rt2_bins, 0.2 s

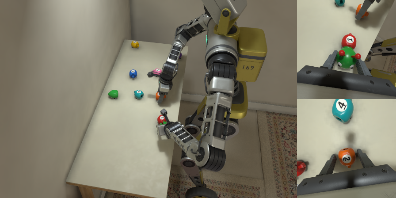R 310 -57 761, 20 4 -98, 17 -98 0, 66. L 252 155 764, 27 -61 -74, -92 -40 0, 55. Base. Camera 180 1029 1898, 12 -68 -73, -98 -18 0

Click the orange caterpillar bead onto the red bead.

0 128 128 128 128 128 128 177 128 128 128 128 128 128 158 128 128 128
